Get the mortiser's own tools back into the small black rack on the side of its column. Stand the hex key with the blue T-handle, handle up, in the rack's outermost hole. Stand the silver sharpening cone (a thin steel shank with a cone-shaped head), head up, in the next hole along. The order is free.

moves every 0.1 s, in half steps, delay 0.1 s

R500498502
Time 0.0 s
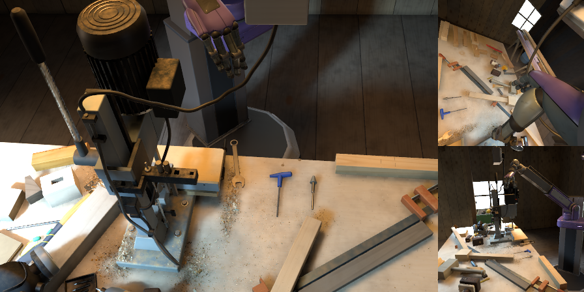C550 R488647431500600500559500419093t515490622i521603619m504605623r487605619l472601598e471611472

Rm500499500
Ri498500500m500485501r500493502l500498501
Ri496500500m500461494r500464501l501481507
Ri495500500m501442477r501441485l504457503
Rm502447465r503437465l509439482
Rm502468470r505459461l509450468
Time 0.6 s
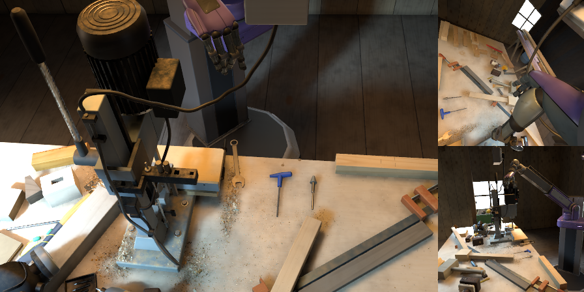C550 R488647431500600500559500419081t515490622i518603619m504569618r487573621l472584605e471611472

Ri499500500r503482470
Rm501496493r501497490l503491483
Rm500499497r500499493l502498494
R504510501504506499500t500504500i500497501l501499497
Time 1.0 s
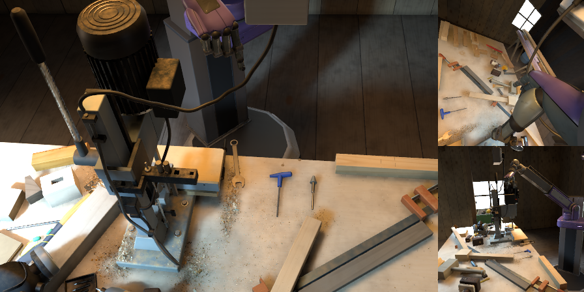C550 R488647431500600500559500419065t515490622i516603619m506537589r491532581l481533574e471611472

R510528503510514497500t500507500i500494502
R517544506515522494500t500510500i499491503
R521554505519528493500t500511500i499490503
R523560505522530495500t500511496i499489497
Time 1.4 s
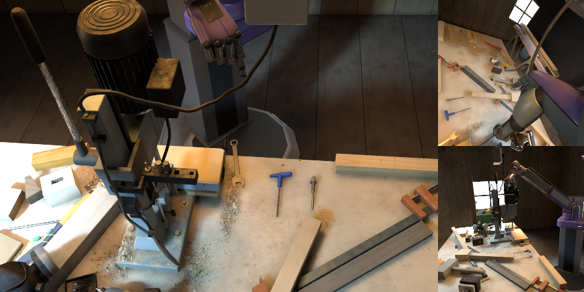C550 R490652432503600507552504414056t515496622i516598620m506536587r491532579l481532571e473615471

R525564507524532495500t500512489i500489491
R525562507522532495500t500510487i501489486
R525564507520532495500t501509488i502490486
R525564507520534497500t501508492i502490491
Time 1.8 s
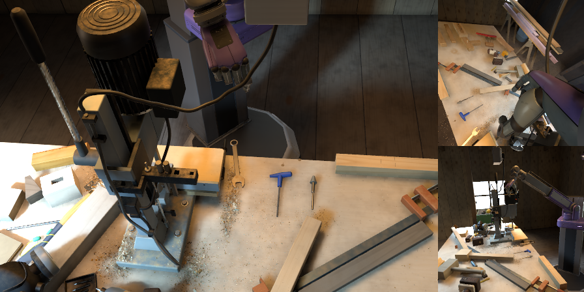C550 R495666433510597521531517407034t515511613i515584614m506536587r491532578l481532571e479626469

R523564507520534499500t501509495i501490496
R525564507518534500500t500505498i500498499
R525564507516534500500t500504498i500497500
R525564507516534500500t500504499i500498500
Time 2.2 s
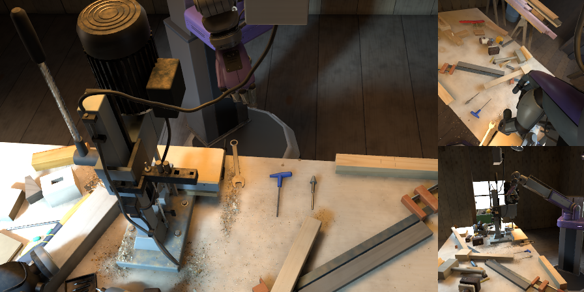C550 R501680435518593532508531405019t516521605i517573605m506536587r491532578l481532571e486637468

R525564509516534502500t501503499i500499500
R523564509517534504500t501505499i501493498m500499498r500499498l501500499
R525566509515536504500t501500500i500498500m501500500r500500499l501500500
R525566509515536506500t500502500i500496499m501500500l501500500
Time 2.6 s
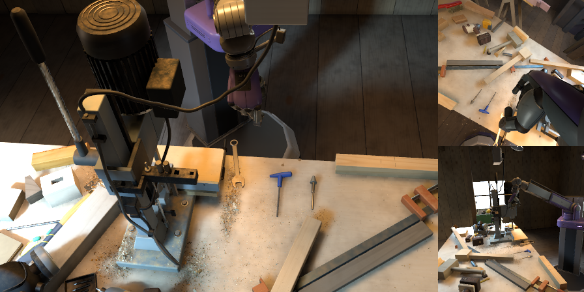C550 R507694437526589537483542411014t517524604i517571605m506536586r491532578l482532571e494648467

R525568509513536506500t500499500i500502501m500501501
R525566509511536507500
R528568510511536509500
R528568510512536511500
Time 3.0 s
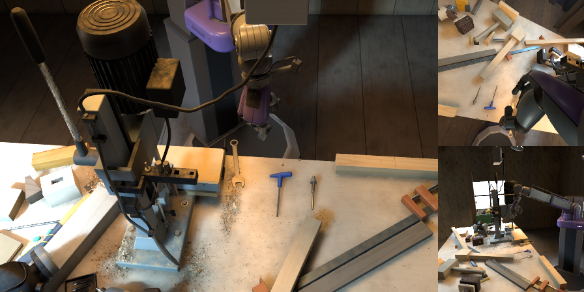C550 R513709438533587538459549423013t517525604i517570605m507537586r491532578l482532570e502660466

R528568510510536511500
R528568510508536513500
R528570510508534513500
R528570510506534515500
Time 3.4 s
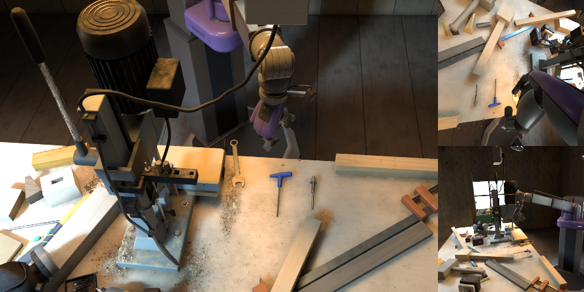C550 R519724440536586535436550441014t517525604i518570606m506537587r491532578l482532570e512672465

R530570510504536518500
R530570510502536518500
R530572512500534518500
R530572512498532518500
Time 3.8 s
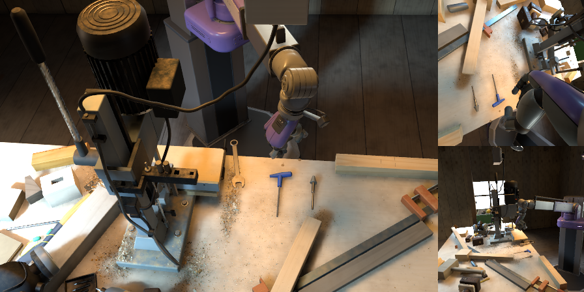C550 R525739442534590529418543462014t517525604i518570606m506537587r491532578l482532570e523686465

R532572512499532520500
R534572512497532523500
R532572512493532523500
R532572512491530523500
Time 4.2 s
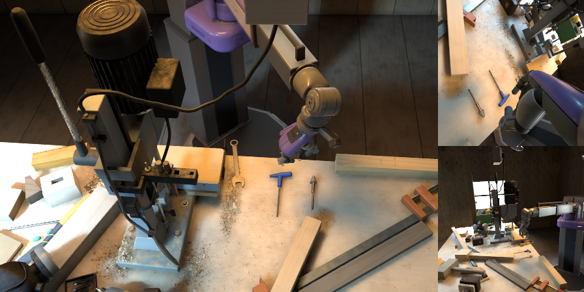C550 R532755444526594521406529483014t517525604i518570606m506537587r491532578l482532570e536701465

R532574512491528523500
R532570512489526524500
R530566510489524524500
R525556509489520520500
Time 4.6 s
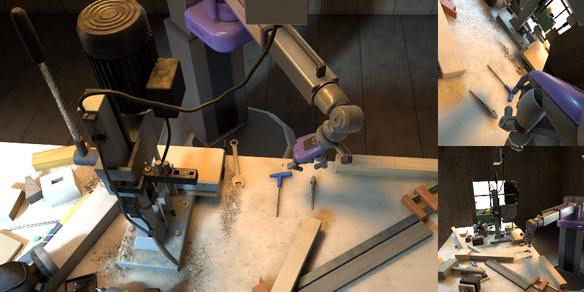C550 R537770445514598511401514500014t517525604i518570606m506537587r491532578l482532570e549717467

R519544507490514515500
R511526507493510509500
R505512503
R500502502
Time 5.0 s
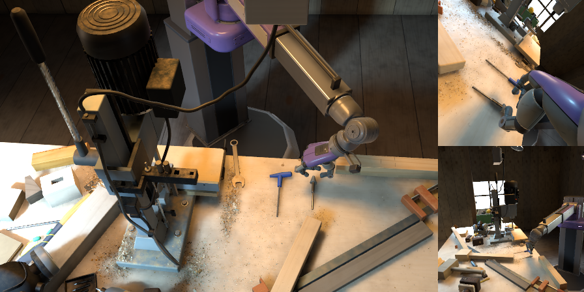C550 R542781447501600502401500514014t517525604i518570606m506537587r491532578l482532570e558728468

R500500502500500500500
hold
hold
hold
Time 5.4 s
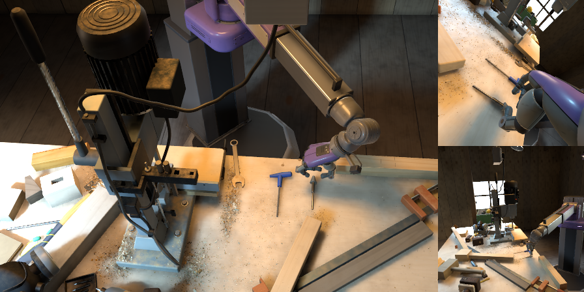C550 R543782447500600502401500515014t517525604i518570606m506537587r491532578l482532570e559729468

hold
hold
R496496501
hold
R496496503
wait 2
R498502500
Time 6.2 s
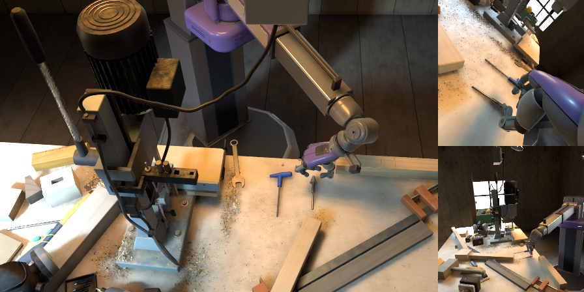C550 R542782447500600502401500515014t517525604i518570606m506537587r491532578l482532570e558728468

R498518502
R498536502
R498546502
R498548502
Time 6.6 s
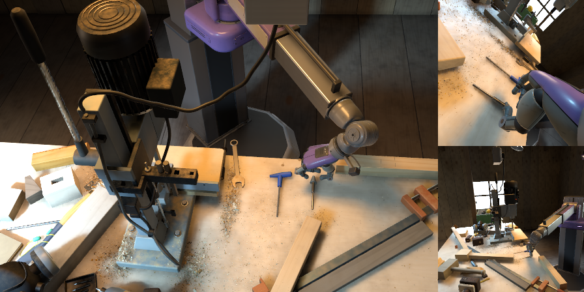C550 R542786447500600502401500514014t517525604i518570606m506537587r491532578l482532570e558732468

R498538502
R498526502500500500500
R498512502
hold
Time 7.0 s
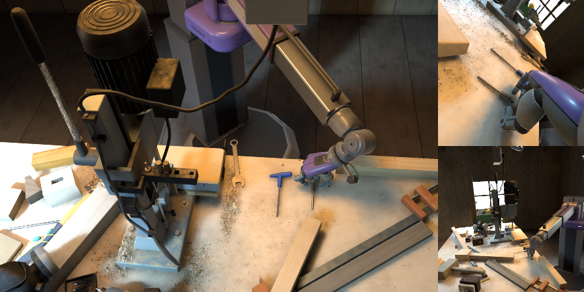C550 R542794447500600502401500515014t517525604i518570606m506537587r491532578l482532570e559739468

Rm500500501
hold
Ri499500500m500500502
R498500500
R498498500
hold
